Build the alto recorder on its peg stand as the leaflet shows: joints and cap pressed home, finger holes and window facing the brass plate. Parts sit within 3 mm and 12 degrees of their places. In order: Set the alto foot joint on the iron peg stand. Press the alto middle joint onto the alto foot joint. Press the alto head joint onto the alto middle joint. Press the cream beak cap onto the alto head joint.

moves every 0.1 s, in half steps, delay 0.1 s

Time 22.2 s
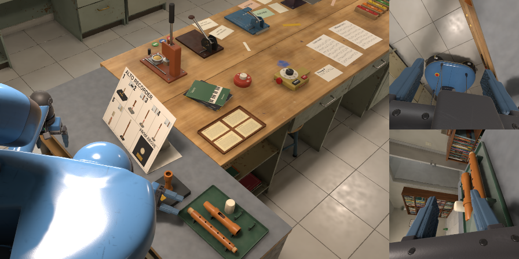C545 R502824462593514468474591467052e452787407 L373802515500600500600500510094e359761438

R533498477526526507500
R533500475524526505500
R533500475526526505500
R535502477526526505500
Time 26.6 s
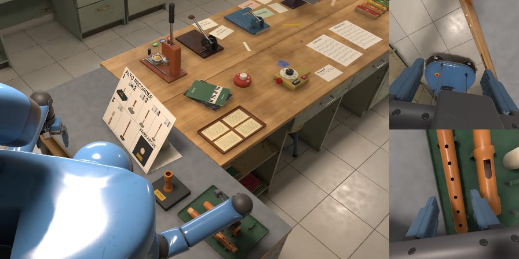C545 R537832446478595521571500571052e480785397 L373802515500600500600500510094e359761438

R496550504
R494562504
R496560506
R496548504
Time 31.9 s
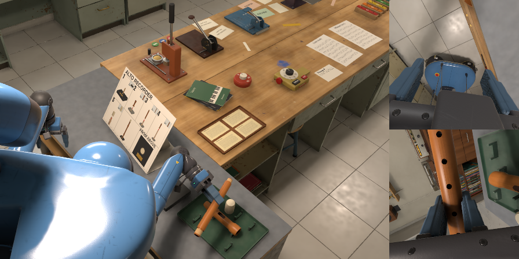C545 R537809458568534435483594531027e469780422 L373802515500600500600500510094e359761438

R481472524470478491500
R479470525470480491500
R477468525472480491500
R475468525472480491500
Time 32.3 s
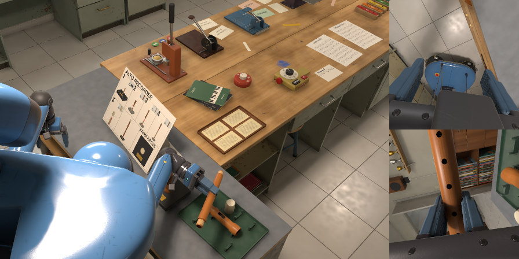C545 R532803464580515441486599506027e465781422 L373802515500600500600500510094e359761438

R473470527470480489500
R471470529470480489500
R471470529470480489500
R469470529470480489500
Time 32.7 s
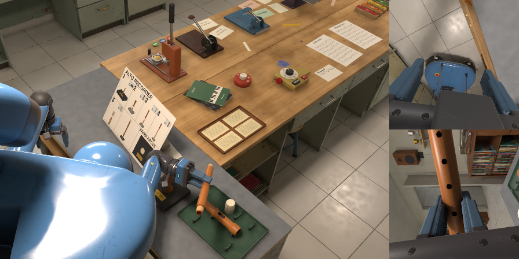C545 R526796470588497454494598482027e461782421 L373802515500600500600500510094e359761438

R467472529470480491500
R467474529470480491500
R467474529470482489500
R467478527470482489500
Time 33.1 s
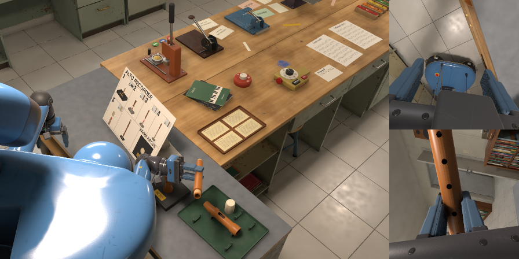C545 R519790477594481470506591460027e457783417 L373802515500600500600500510094e359761438

R467480527470482491500
R469480527470482491500
R471484527468482491500
R471486527468482491500
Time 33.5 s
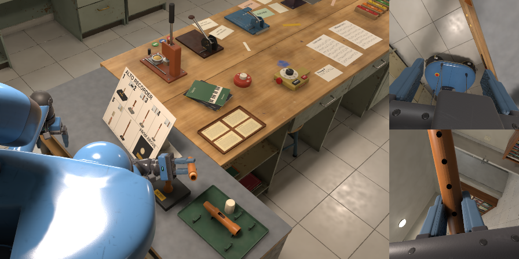C545 R512786483595470489518579441027e455785413 L373802515500600500600500510094e359761438

R473490525468482491500
R475492525468482491500
R477496525468482493500
R477496525470482493500
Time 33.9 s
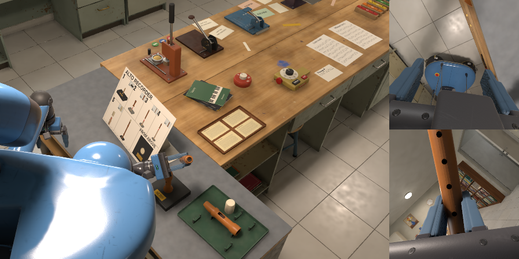C545 R506784490593464510532561427027e453787406 L373802515500600500600500510094e359761438

R475498523470482491500
R475502521468482489500
R477504523468482489500
R475506521470482491500
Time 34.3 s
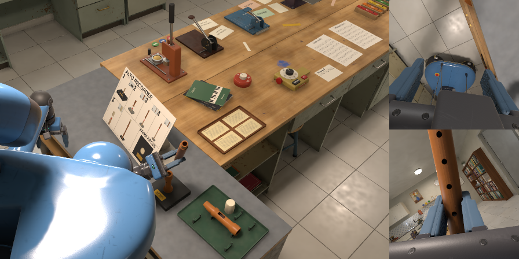C545 R501784495588463532545539420027e453789399 L373802515500600500600500510094e359761438

R473508519470482489500
R474510517470482489500
R474512515472482489500
R476514513476482489500
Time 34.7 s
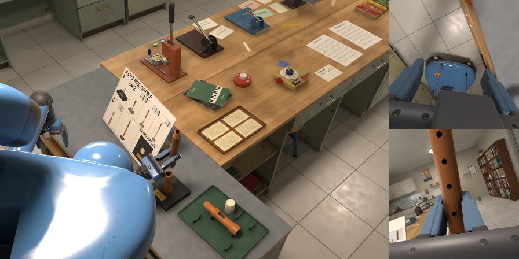C545 R495786500579467551558517421027e453790392 L373802515500600500600500510094e359761438

R480516511480486491500
R486520508484490494500
R488522504488492496500
R494514502494494498500
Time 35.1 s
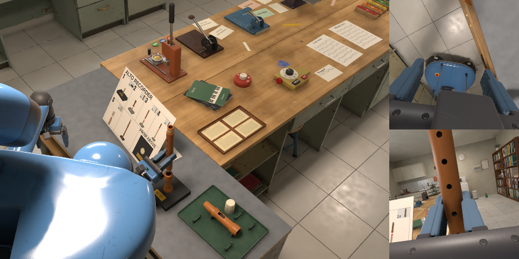C545 R491791502572470563567502425027e454790387 L373802515500600500600500510094e359761438

R498504500
R500500498500500500500
hold
hold
R500504500
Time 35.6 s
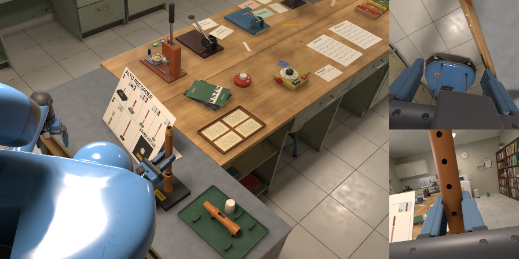C545 R490792502570471565568500427027e454790386 L373802515500600500600500510094e359761438

R500510500500502500500
R502510500
R500510500
R500512500
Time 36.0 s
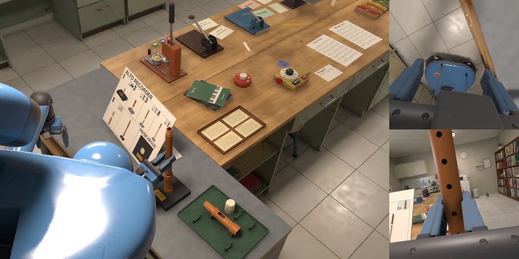C545 R490794502571471564567500426027e454790387 L373802515500600500600500510094e359761438

R500512500
R500514500
R500516500
R500518500
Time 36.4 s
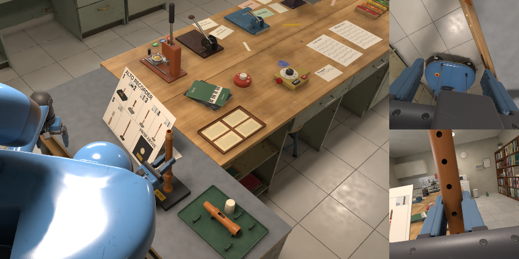C545 R490797502571471564567500426027e454790388 L373802515500600500600500510094e359761438

R500518500
R500516498
R502522498498500502500
R502524500
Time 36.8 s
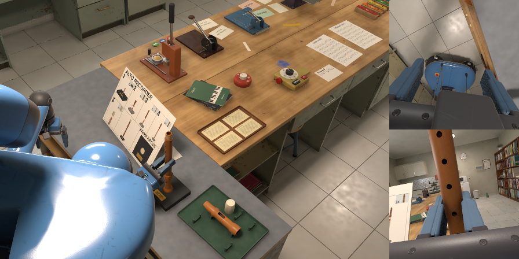C545 R490799502571469564567500426027e454790389 L373802514500600500600500510094e359761438

R502524502
hold
hold
R500512500
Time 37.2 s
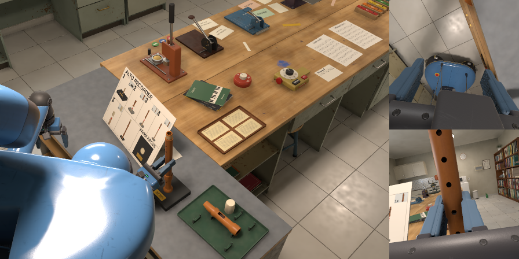C545 R490799502571470564567500426026e454790390 L373802514500600500600500510094e359761438

R500504498
R500498500
R500490500
R500488498500500500500
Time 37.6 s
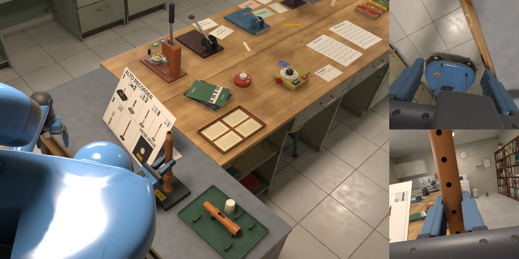C545 R490799502571471564567500426027e454790389 L373802515500600500600500510094e359761438

R498490496
R498492498
R500496500
hold
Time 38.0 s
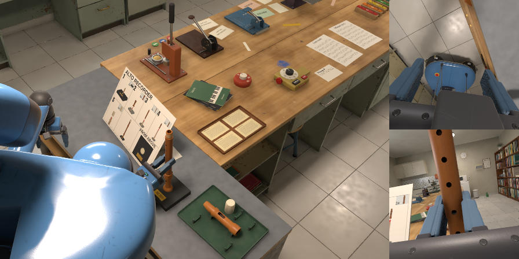C545 R490797502571471564567500426027e454790388 L373802515500600500600500510094e359761438

hold
R500506498
R500510498
R500510500
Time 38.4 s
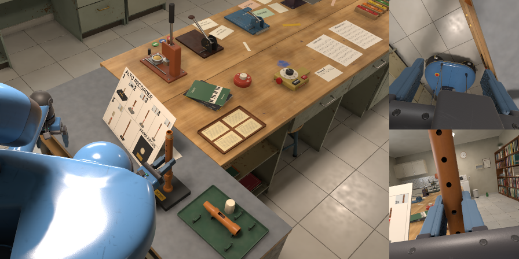C545 R490799502571471564567500426027e454790388 L373802515500600500600500510094e359761438

R500506500500500500531
hold
hold
hold
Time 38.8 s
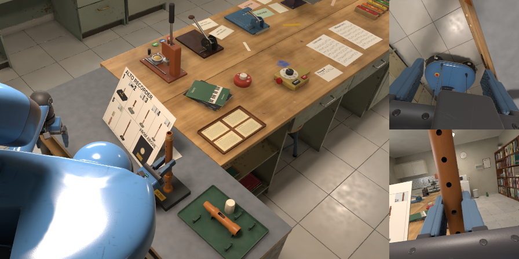C545 R490800502571471564567500426027e454790389 L373802515500600500600500510094e359761438

hold
hold
hold
hold
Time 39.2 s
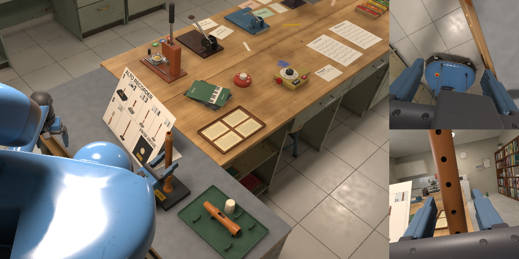C545 R490800502571471564567500426058e454790389 L373802515500600500600500510094e359761438

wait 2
R484500484
R467500467500500502500
R461498457502504508500
R465498449504508514500
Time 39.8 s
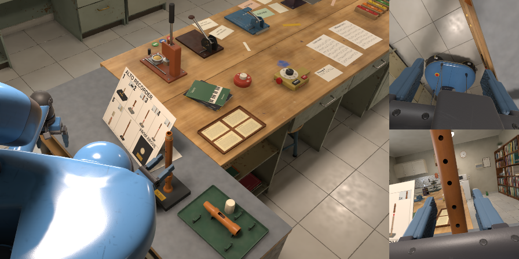C545 R486800497572472564567501426058e454790386 L373802515500600500600500510094e359761438

R483500454503514520500
R503504460503518526500
R513510468503518530500
R519512472501518532500
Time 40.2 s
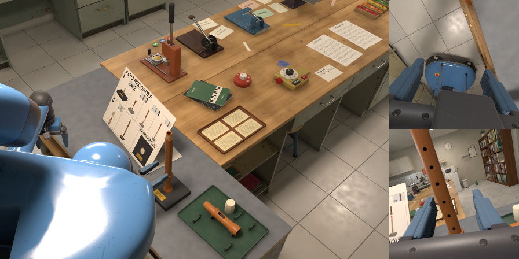C545 R483800487582484555557514419058e455790381 L373802515500600500600500510094e359761438

R523512473499518532500
R525512473499518532500
R531512473499518532500
R535512473499518530500
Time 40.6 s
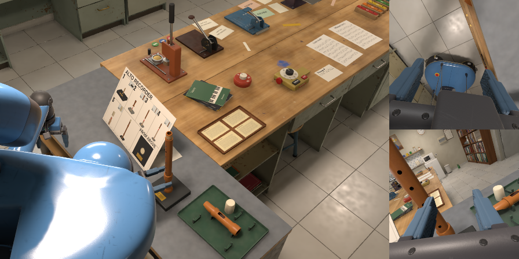C545 R488803482590505543541526412058e455790379 L373802515500600500600500510094e359761438

R539510473499520530500
R543510473499520530500
R547510473499520530500
R551512475499522530500
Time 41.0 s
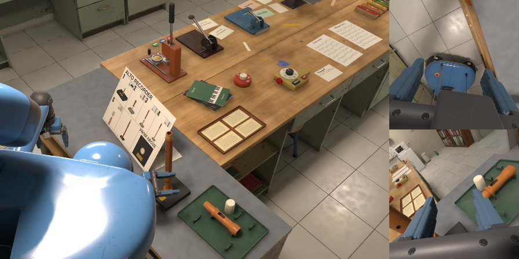C545 R497806475592527530520533408058e455790379 L373802515500600500600500510094e359761438

R553512477499522528500
R555514479499522528500
R557516479499522528500
R557516481499520530500
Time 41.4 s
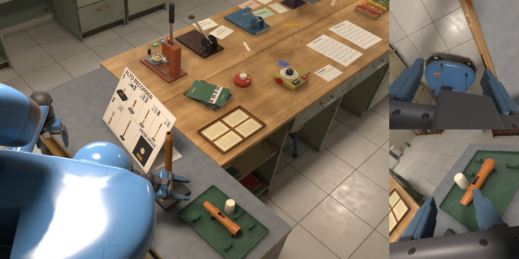C545 R510809470587547514497534406058e454790382 L373802515500600500600500510094e359761438

R556516483501520530500
R558518484501520530500
R558520484501520530500
R556522485501518530500
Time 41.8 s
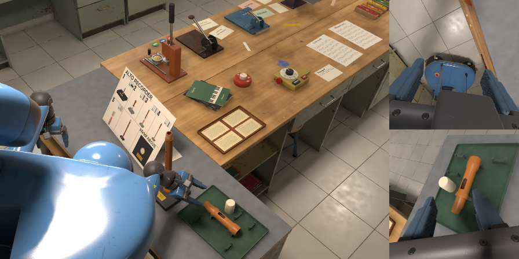C545 R523813467575566502475532409058e456790389 L373802515500600500600500510094e359761438

R554522487501518530500
R552522489503518530500
R548524489503516532500
R544524489503516532500
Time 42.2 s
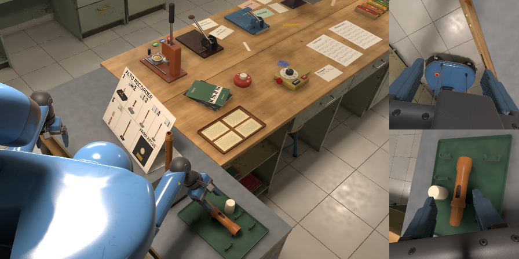C545 R535819464557582495456525414058e462788398 L373802515500600500600500510094e359761438

R538526489503518530500
R534526491503518530500
R528524493503516530500
R524522493503514530500
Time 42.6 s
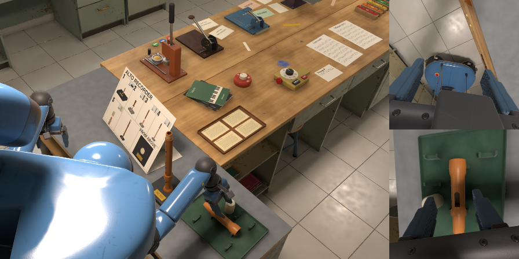C545 R543825462534593491440514422058e472785406 L373802515500600500600500510094e359761438

R518520490501514526500
R514518492501512522500
R510520494502508516500
R506520496500506512500
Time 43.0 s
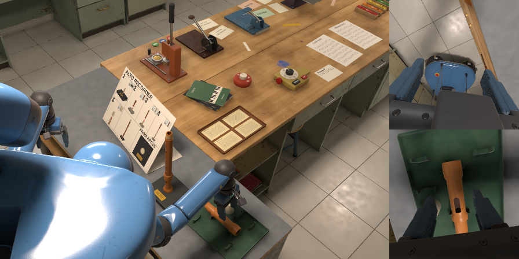C545 R547830460515598490431503428058e481782410 L373802515500600500600500510094e359761438

R502512496500504506500
hold
hold
hold
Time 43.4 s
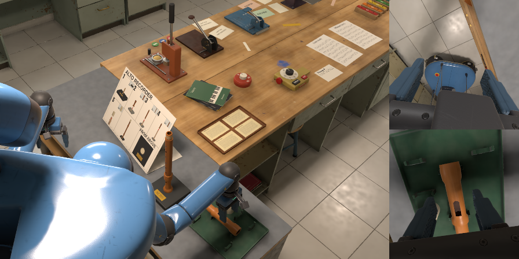C545 R548832459511599489429500430058e484780411 L373802515500600500600500510094e359761438

R500524500
R502552500
R502562498
R504558498
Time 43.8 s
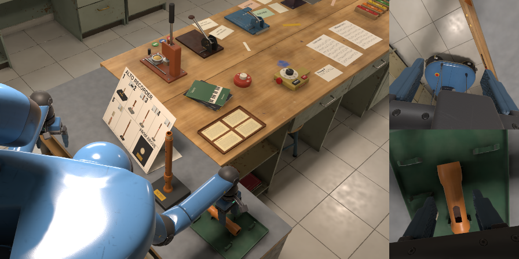C545 R548840459511599489429500430058e483781411 L373802515500600500600500510094e359761438

R502548498
R500534498
R500518498
hold
